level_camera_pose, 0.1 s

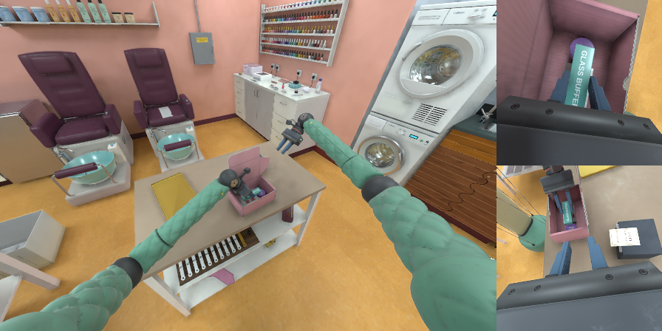R 183 521 774, -64 64 -42, -55 0 84, 30. L 13 687 604, 48 82 31, 54 0 -84, 33. Base. Head -2 39. Camera 746, 0 63 77, 100 0 0
R546630444436564458445500584030 L503672401548582531554500416033 B500500500 E500500

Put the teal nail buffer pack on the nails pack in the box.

L503675401548582531554500416031
